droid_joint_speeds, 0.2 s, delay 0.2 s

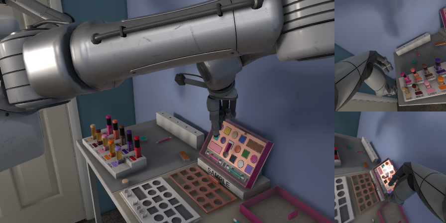R joints 86 86 -93 122 -110 40 -137, 524 -259 250, 0 0 -100, 92 39 -1, 14, tips 15 30 134, 16 72 136, 7 47 80, -11 43 71. L joints 108 89 -119 135 -129 52 -93, 472 305 249, 1 0 -100, -100 -5 -1, 50, tips 13 -18 134, 26 -84 135, 7 -83 135, -11 -44 71. Torso joints 792. Camera -79 -683 614, 64 66 -39, 71 -71 -3

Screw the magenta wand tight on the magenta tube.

[0.00, 0.00, 0.00, 0.00, 0.00, -0.01, -0.01, 0.87, 0.000, 0.000, 0.000, 0.000, 0.000, 0.000, 0.000, 0.000, 0.000, 0.000, 0.000, 0.000, -0.01, -0.05, 0.00, -0.02, 0.02, 0.02, 0.02, 0.52, 0.000, 0.000, 0.000, 0.000, 0.000, 0.000, 0.000, 0.000, 0.000, 0.000, 0.000, 0.000, 0.000]
